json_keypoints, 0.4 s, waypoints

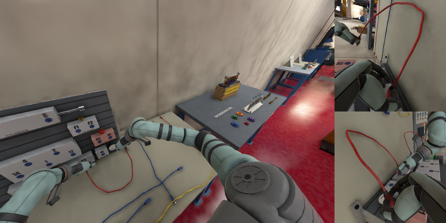R 548 -128 131, 58 -15 -80, 1 98 -18, 3, tips 16 28 91, 15 48 92, 6 38 53. L 582 63 60, 57 -2 -82, 0 100 -3, 11, tips 15 -23 90, 15 -56 91, 6 -37 62. Base. Head -38 31. Camera 106 -55 639, 64 -52 -57, -61 -79 5
{"right": {"points": [479.3, -110.4, 227.4, 548.3, -139.1, 132.8, 548.4, -117.0, 128.9], "thumb": [15.9, 27.8, 90.8], "index": [15.3, 47.7, 92.0], "middle": [5.6, 38.0, 52.6]}, "left": {"points": [513.9, 66.0, 158.3, 582.3, 78.3, 59.2, 582.3, 47.6, 60.2], "thumb": [14.5, -23.2, 90.0], "index": [14.8, -56.2, 91.3], "middle": [5.5, -36.8, 62.0]}, "base": [0.0, 0.0, 0.000], "head": [-0.656, 0.541]}

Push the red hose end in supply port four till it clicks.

{"right": {"points": [479.7, -110.6, 227.3, 548.6, -138.1, 132.4, 548.7, -118.4, 128.9], "thumb": [15.6, 39.8, 84.7], "index": [18.2, 35.2, 83.8], "middle": [5.6, 38.0, 52.7]}, "left": {"points": [512.3, 66.5, 157.7, 581.6, 74.9, 59.3, 581.4, 50.1, 60.2], "thumb": [14.5, -27.2, 90.0], "index": [14.8, -51.2, 91.3], "middle": [5.2, -36.8, 61.6]}, "base": [0.2, 0.0, 0.000]}
